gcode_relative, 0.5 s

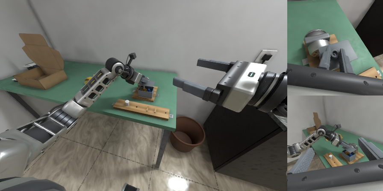R 387 -24 302, 51 86 -7, 85 -50 15, 110. L 596 172 129, 69 -39 -61, -49 -87 0, 20. Camera 122 26 411, 75 23 -62, 30 -95 0

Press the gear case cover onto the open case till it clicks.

T2 G91 G1 X0.1 Y-0.4 Z-7.1 A0.0 B0.0 C0.0 S0.0
